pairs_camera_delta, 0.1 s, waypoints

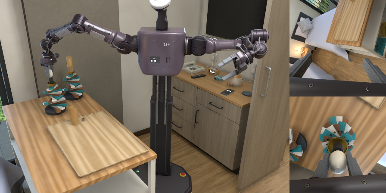R -657 -156 1966, 1 91 41, -41 37 -83, 34. L 396 -125 1438, -86 50 12, 39 49 78, 110. Base. Camera 951, 0 -91 -41

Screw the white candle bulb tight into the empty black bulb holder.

R: position x=+0 y=+0 z=+1 rotation rx=+0.2 ry=+25.3 rz=+11.4 grip=-3 | L: position x=+0 y=+0 z=+0 rotation rx=+0.0 ry=+0.4 rz=+0.2 | base forward=+0 left=+0 turn_left=+0.0
